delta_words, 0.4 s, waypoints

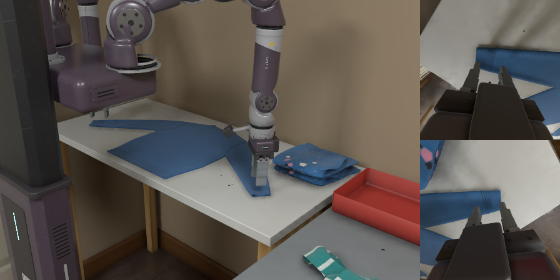R 133 577 1124, -1 100 0, 13 0 -99, 44. L -423 577 1652, 0 100 -1, 100 0 -6, 44. Base. Camera 624, 0 38 92, 100 0 0

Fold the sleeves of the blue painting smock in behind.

R down 30 away 2 L right 3 down 31 tipaway 0 B500500500
